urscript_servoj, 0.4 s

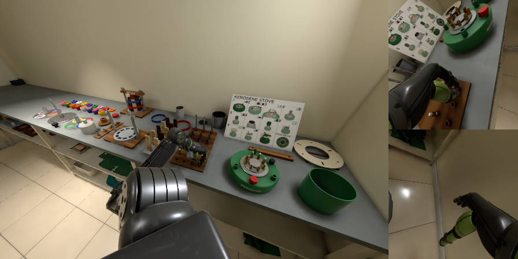R joints -24 13 -1 74 1 -19 0, 223 -325 511, -10 -20 -97, 99 7 -12, 96, tips 15 -12 123, 21 106 124, 4 106 125, -13 107 122, -28 104 102. L joints -28 30 55 122 61 -84 -19, 265 495 904, 0 0 -100, -100 -1 0, 4, tips 15 -36 124, 24 -55 125, 6 -55 126, -10 -40 61, -21 -40 55. Torso joints 450. Base. Head 66 35. Camera 54 82 1437, 33 75 -57, 92 -40 0
servoj([-0.4272, 0.2244, -0.0108, 1.2961, 0.0093, -0.3329, 0.0018]) # right
rq_move(0) # right
set_thumb([0.015, -0.012, 0.123]) # right
set_index([0.021, 0.106, 0.124]) # right
set_middle([0.004, 0.106, 0.125]) # right
set_ring([-0.013, 0.107, 0.122]) # right
set_little([-0.028, 0.104, 0.102]) # right
servoj([-0.4947, 0.5300, 0.9668, 2.1248, 1.0576, -1.4661, -0.3395]) # left
rq_move(245) # left
set_thumb([0.015, -0.036, 0.124]) # left
set_index([0.024, -0.055, 0.125]) # left
set_middle([0.006, -0.055, 0.126]) # left
set_ring([-0.010, -0.040, 0.061]) # left
set_little([-0.021, -0.040, 0.055]) # left
set_torso([0.450])
set_base([0.000, 0.000, 0.0000])
set_head([1.1575, 0.6096])

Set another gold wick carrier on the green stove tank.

servoj([-0.4828, 0.5204, 1.0390, 2.1728, 1.1174, -1.4705, -0.3360]) # left
rq_move(255) # left
set_thumb([0.015, -0.044, 0.122]) # left
set_index([0.023, -0.052, 0.124]) # left
set_middle([0.006, -0.050, 0.124]) # left
set_ring([-0.010, -0.041, 0.057]) # left
set_little([-0.021, -0.041, 0.052]) # left
set_base([0.000, 0.000, 0.0001])
